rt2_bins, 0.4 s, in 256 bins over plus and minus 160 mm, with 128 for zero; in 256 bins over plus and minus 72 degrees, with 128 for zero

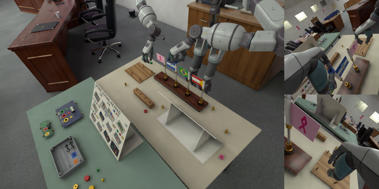R 496 -216 138, 1 -1 -100, 99 12 0, 17, tips 21 39 153, 34 76 154, 9 77 155. L 484 115 277, 2 -2 -100, -88 48 -3, 10, tips 24 -36 133, 27 -77 135, 9 -55 81. Base. Camera 1160 815 1017, -31 -61 -73, -80 58 -14

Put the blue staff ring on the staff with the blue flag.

0 128 128 128 128 128 128 218 128 128 128 128 128 128 128 128 128 128 129 125 128 128 128 243 128 128 128 128 128 128 128 128 128 128 128 128
